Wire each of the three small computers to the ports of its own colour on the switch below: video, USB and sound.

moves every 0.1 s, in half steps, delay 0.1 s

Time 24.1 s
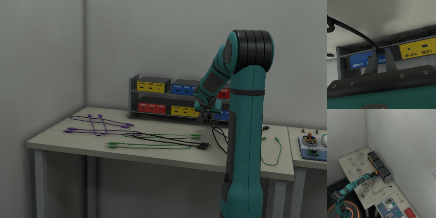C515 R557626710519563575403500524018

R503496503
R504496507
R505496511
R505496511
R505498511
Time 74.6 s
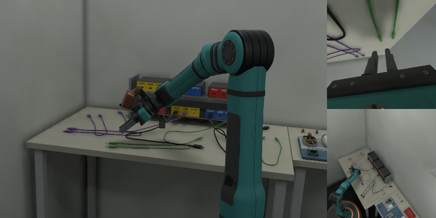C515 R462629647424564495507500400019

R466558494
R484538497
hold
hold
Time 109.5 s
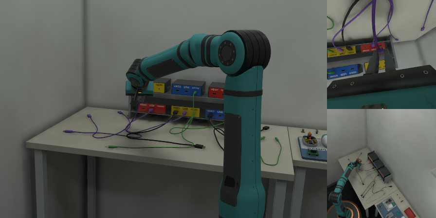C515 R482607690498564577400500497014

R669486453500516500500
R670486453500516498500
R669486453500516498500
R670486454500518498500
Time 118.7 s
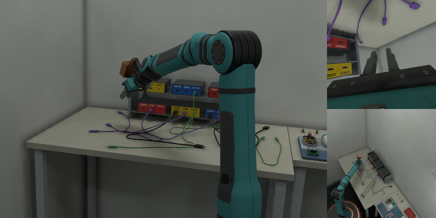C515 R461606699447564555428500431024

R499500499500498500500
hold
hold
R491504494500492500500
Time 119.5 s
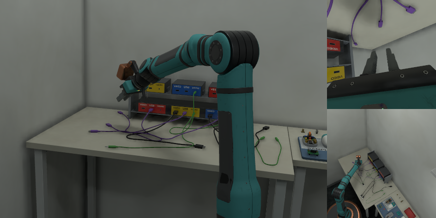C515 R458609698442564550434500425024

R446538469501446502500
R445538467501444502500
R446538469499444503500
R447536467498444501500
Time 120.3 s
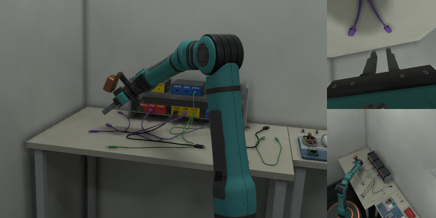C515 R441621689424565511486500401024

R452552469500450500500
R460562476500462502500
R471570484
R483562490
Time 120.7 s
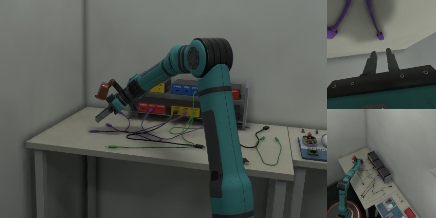C515 R433630684424565491513500401024

R489552494
R494532497
hold
hold
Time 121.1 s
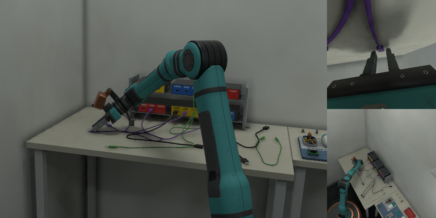C515 R430639683424564487517500401024

hold
R500496498500500500475
hold
hold
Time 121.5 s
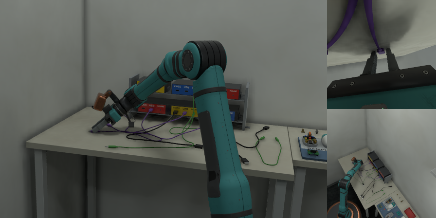C515 R430640683424564487517500401020

hold
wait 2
R504474499500502500500
R508448499500506500500
R526412502500522500500
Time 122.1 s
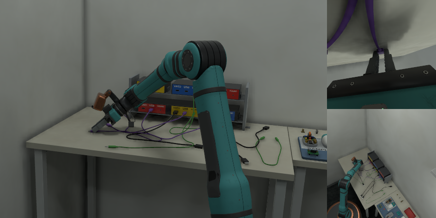C515 R430639683424564487517500401014

R547384508500540500500
R569362512500558500500
R587354513500568500500
R608364516502574500500
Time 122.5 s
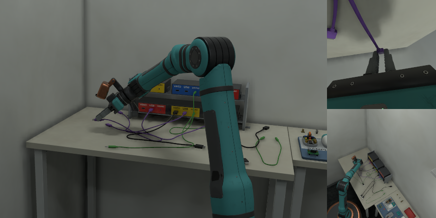C515 R436625685423564500500499400014

R628384516502574500500
R652414518502574500500
R668438517502570499500
R677458516502568499500
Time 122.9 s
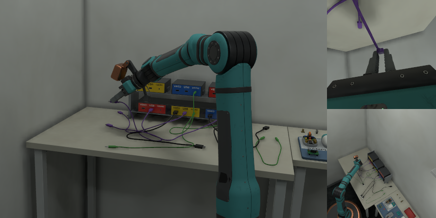C515 R454606688429564529462500407014

R682468516503568501500
R683472516503568501500
R685472514502566499500
R686472513501566499500
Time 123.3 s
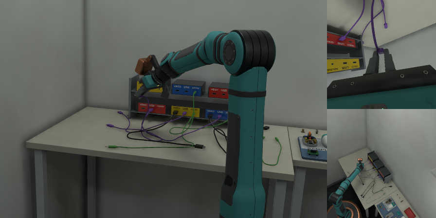C515 R481600690443564552432499427014

R689474512501566499500
R690474511501566498500
R689474511501566498500
R689474509501566498500
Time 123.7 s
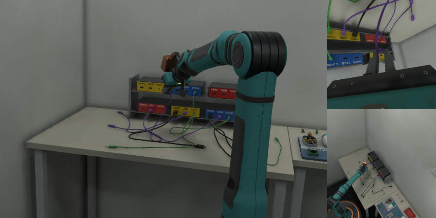C515 R510596693464563569411499454014

R689472508503568499500
R691474507503568499500
R689476508502566498500
R682486515500562498500
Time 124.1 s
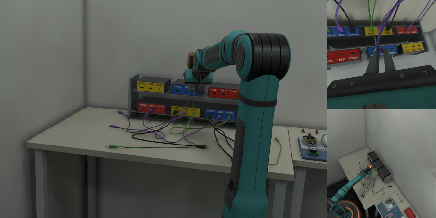C515 R539592694490563577401499488014

R665502526500556498500
R626528545500542498500
R583552559
R547558561
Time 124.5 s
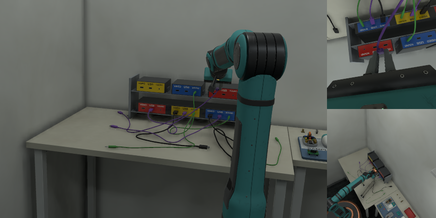C515 R564592698513563577402499517014

R525552552
R513532532
R506516515
hold
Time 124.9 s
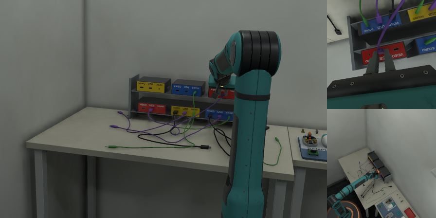C515 R570600707517563576403500522014

hold
hold
hold
R500496502500502498500
R501496506498502498500
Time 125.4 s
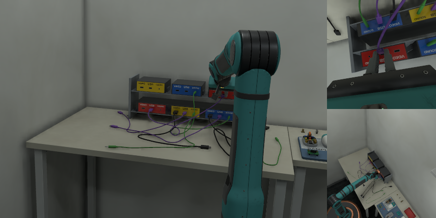C515 R570601707517563576403500522014

R502496510
R505496511
R505496513
R505496513
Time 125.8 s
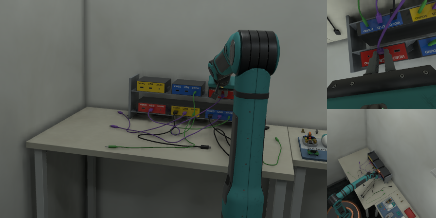C515 R571601709518563575403501523014

R503498514
R504498516
R504498518
R505498519
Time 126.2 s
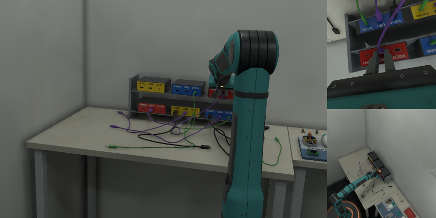C515 R571601711518564575403501523014

R506498523
R508498523
R507498519
hold
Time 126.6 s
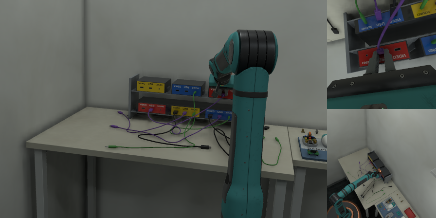C515 R571601712518565574403501523014

R505498511
R503498503
R502498501
hold
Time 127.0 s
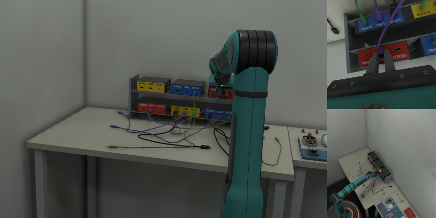C515 R571601712518565574403501523014

hold
R503498503
hold
hold
R501496498500500500500
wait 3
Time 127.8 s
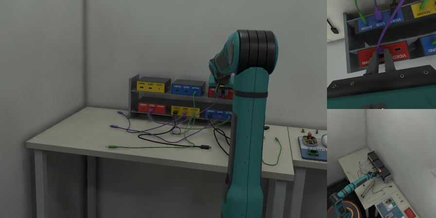C515 R571601712518564575403500523014

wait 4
R501496498500500500510
hold
hold
R500498498
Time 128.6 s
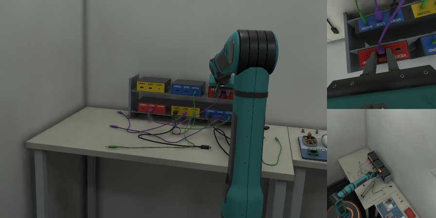C515 R571601712518564574403500523024

R499494494
R496482484502500500500
R493468469
R485458436
R472456406502498500500
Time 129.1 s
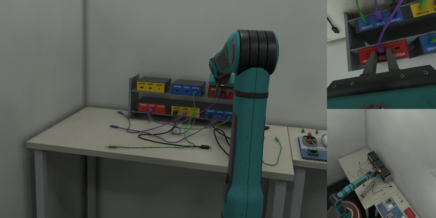C515 R571599710518564575403501523024

R440464393502490500500
R406476399500480500500
R370490425498468500500
R350500450498460500500
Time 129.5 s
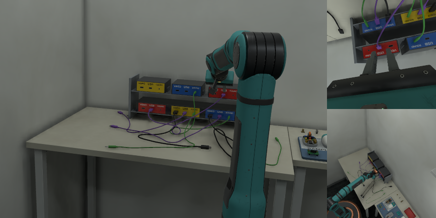C515 R563593696515563576402501519024

R335508467498454500500
R329508477498450500500
R325508479500450502500
R324508479500448502500
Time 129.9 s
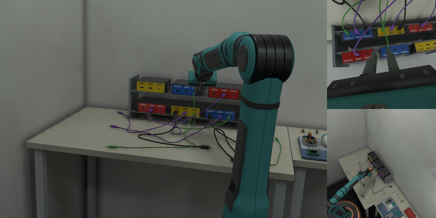C515 R539594689499564577400501497024

R323510477500448502500
R323508478500448502500
R325508476498450501500
R325510476498450501500
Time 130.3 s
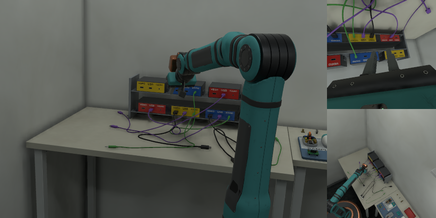C515 R513596686478564574404501471024

R327512477499450502500
R332518479499450502500
R344532487499456502500
R365542494499464502500
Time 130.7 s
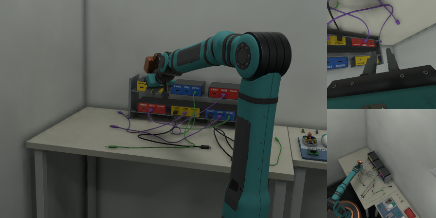C515 R486598683460565565415501447024

R403548502499474502500
R442546506
R472532505
hold
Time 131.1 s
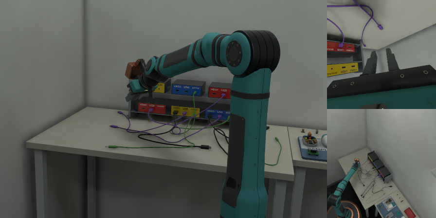C515 R469605683450565558424500434024

hold
hold
hold
R500498500
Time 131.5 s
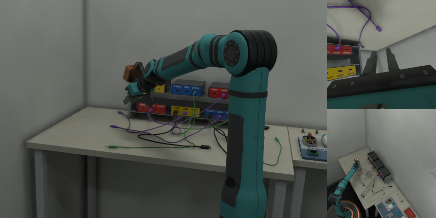C515 R467607683449565557425500434024

R491510510501496501500
R479524524501490501500
R465544542500484500500
R456560557500478500500
R449570565500476500500
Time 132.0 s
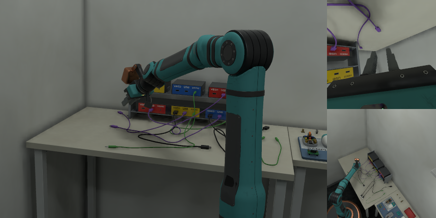C515 R465611686447564555428500431024

R447574569501474501500
R445576567501474501500
R448578563501476502500
R459582548
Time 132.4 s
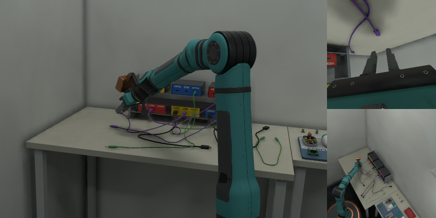C515 R456622697440565547438500422024

R471582531501490502500
R484572516
R490556507
R495534503
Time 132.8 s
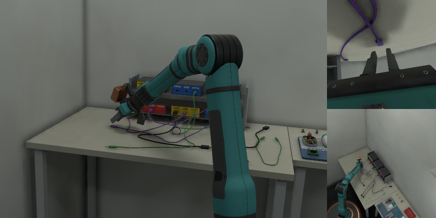C515 R451635704437564543444500417024

hold
hold
hold
hold
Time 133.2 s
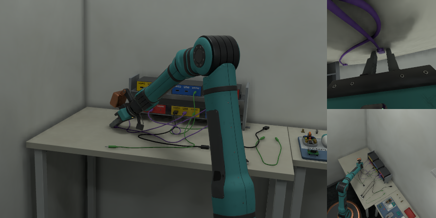C515 R450640704436564543444500417024

R501498497500500500475
hold
hold
hold
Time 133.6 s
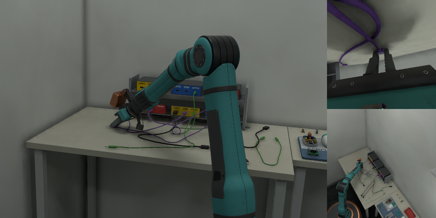C515 R450640704436564543444500417014

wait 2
R503474498
R506448498500504500500
R517408500500514500500
R533376502500528500500
R550354502502540499500
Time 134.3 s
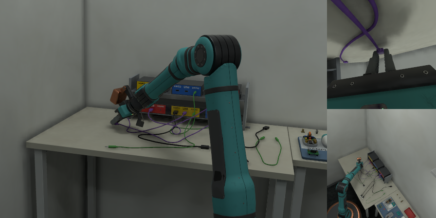C515 R450634704437564544443500418014

R565348503502548499500
R585360504503554500500
R605380505501558501500
R629406503503562503500
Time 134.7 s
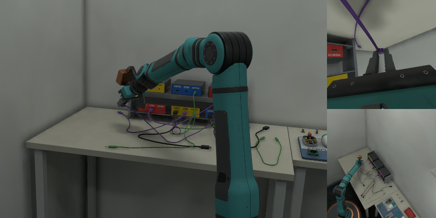C515 R459613705449565557426500433014

R650426502503566502500
R666440501504570500500
R676448501504572500500
R683452499503572499500
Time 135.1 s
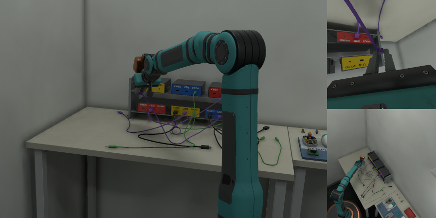C515 R480600705470564571408499461014

R687452498503574499500
R684460502502572498500
R676474510504568498500
R648500527502556498500
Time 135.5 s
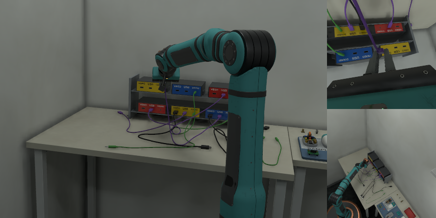C515 R508593706498563578400499498014

R605532547502538498500
R563552558
R534556557
R517542541
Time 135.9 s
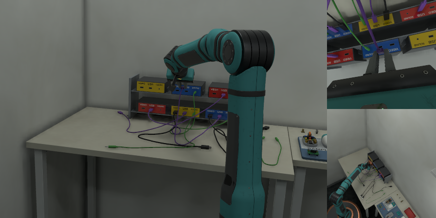C515 R527595712517562577402500522014

R509524522
hold
hold
hold
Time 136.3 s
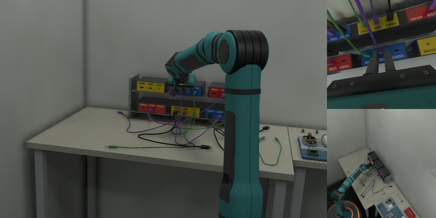C515 R529601717519562577403500523014

hold
hold
R502496501500502502500
R503496505
R504496509
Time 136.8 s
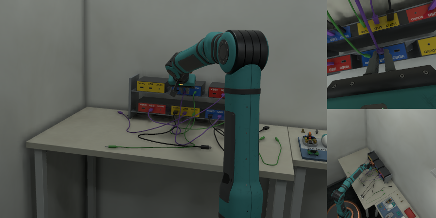C515 R529601717519562577403500524014

R505498511
R505498513
R505498513
R506496515
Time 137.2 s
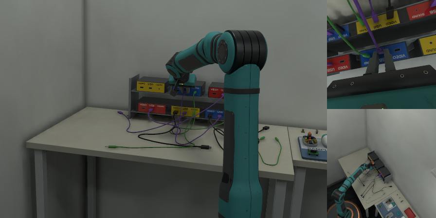C515 R529601720519562576403500524014

R506498515
R507498519502500500500
R507498521
R508498525
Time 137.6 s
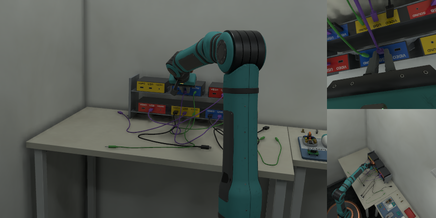C515 R530601721519562576403500524014

R509498527
hold
hold
R504498509
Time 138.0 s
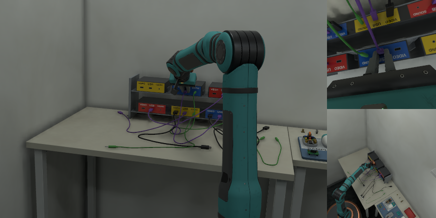C515 R530601722519563575403500524014

R503498503
R502498501
hold
hold
hold
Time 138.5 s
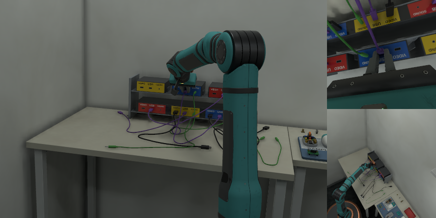C515 R530601722518562576403500524014

R501496498500500500500
hold
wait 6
R501496496500500500510
hold
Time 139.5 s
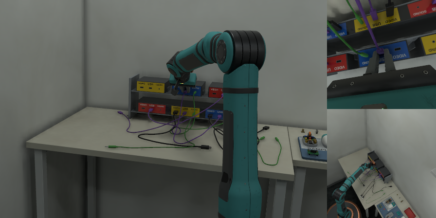C515 R530601722518562576403500524014

hold
hold
R501494496
R498482484502502500500
R493466465
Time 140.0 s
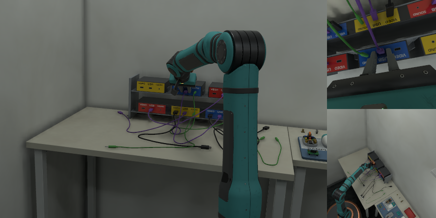C515 R530601722518562576403500524024

R486454427
R482452395500506500505
R495466373497522503500
R512484371493542504500
